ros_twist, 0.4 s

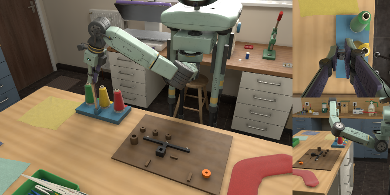R 664 -326 1111, -1 -34 -94, -100 1 1, 11. Base. Camera 1388 294 1576, -76 -37 -53, -42 91 -3

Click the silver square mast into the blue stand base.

twist: {linear: {x: 0.000, y: -0.001, z: -0.042}, angular: {x: 0.00, y: 0.00, z: 0.00}}
gripper: {position: 0.000}
cmd_vel: {linear: {x: 0.000, y: 0.000}, angular: {z: 0.000}}
